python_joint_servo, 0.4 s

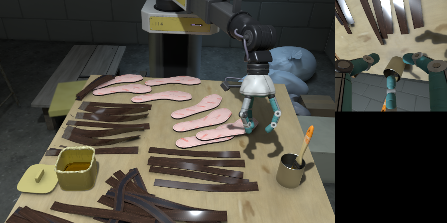R joints -26 122 119 -8 -67 -108, 765 308 143, 40 6 -91, -65 72 -24, 48, tips 0 -32 147, 28 16 146, -28 16 147. Torso joints 468. Camera 1518 137 704, -82 -9 -57, -10 99 0
arm.servo_j([-0.446, 0.122, 0.119, -0.134, -1.169, -1.881])
arm.gripper.move(0.048)
arm.move_thumb(0.000, -0.032, 0.147)
arm.move_index(0.028, 0.016, 0.146)
arm.move_middle(-0.028, 0.016, 0.147)
torso.move(0.468)

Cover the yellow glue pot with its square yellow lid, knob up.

arm.servo_j([-0.305, 0.111, 0.108, -0.091, -1.142, -1.905])
arm.gripper.move(0.037)
arm.move_thumb(0.000, -0.025, 0.147)
arm.move_index(0.024, 0.014, 0.146)
arm.move_middle(-0.024, 0.013, 0.147)
